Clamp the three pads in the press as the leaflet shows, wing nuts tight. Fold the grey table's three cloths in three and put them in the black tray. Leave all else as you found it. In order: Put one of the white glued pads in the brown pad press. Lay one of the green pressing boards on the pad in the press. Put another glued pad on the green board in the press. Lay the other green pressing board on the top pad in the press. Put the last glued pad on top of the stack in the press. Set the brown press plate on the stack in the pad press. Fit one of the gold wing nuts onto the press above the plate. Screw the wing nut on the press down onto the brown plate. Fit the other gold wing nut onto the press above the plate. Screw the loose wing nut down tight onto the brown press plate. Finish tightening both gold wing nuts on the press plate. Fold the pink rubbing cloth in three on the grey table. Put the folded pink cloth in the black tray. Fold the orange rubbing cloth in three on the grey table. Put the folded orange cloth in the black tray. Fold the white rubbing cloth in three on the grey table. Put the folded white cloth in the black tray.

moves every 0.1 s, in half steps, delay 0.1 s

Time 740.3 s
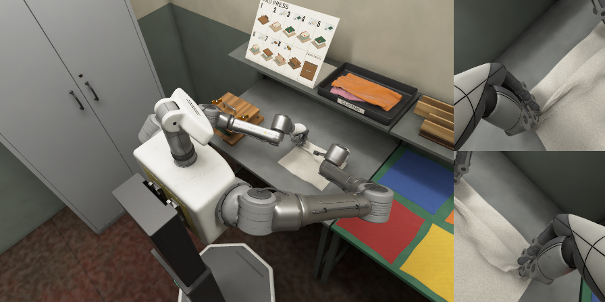C550 R586810475500600500554500584000t517540635i526553635m506552636r489547560e579723372 L550811512500600500415500447000t517457633i525442635m506444633r489453560e440746509

Rt503524491 Lt501485494
Rt503524491 Lt501485494
Rt503524491 Lt501485494
Rt503524491 Lt501485494
Rt503524491 Lt501485494
Rt503524491 L498500500t501485494
Rt503524491 Lt501485494
Rt503524491 Lt501485494
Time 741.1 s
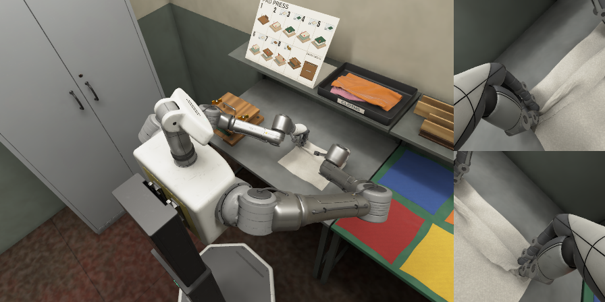C550 R587811475500600500554500584000t517540635i526553635m506552636r489547560e579724372 L550812512500600500415500447000t517457633i525442635m506444633r489453560e441746508

Rt503524491 Lt501485494
Rt503524491 Lt501485494
Rt503524491 Lt501485494
Rt503524491 Lt501485494
Rt503524491 Lt501485494
Rt503524491 Lt501485494
Rt503524491 Lt501485494
Rt503524491 Lt501485494
Rt503524491 Lt501485494
Rt503524491 Lt501485494
Rt503524491 Lt501485494
Rt503524491 Lt501485494
Rt503524491 Lt501485494
Rt503524491 Lt501485494
Rt503524491 Lt501485494
Rt503524491 Lt501485494
Rt503524491 Lt501485494
Rt503524491 Lt501485494
Rt503524491 Lt501485494
Rt503524491 Lt501485494
Rt503524491 Lt501485494
Rt503524491 Lt501485494
Rt503524491 Lt501485494
Rt503524491 Lt501485494
Rt503524491 Lt501485494
R498494500t503524491 L498492502t501485494
R500484502t503524491 L500484502t501485494
R503474505t503524491 L503474505t501485494
R505468505502500498500t503524491 L505468507500500498500t501485494
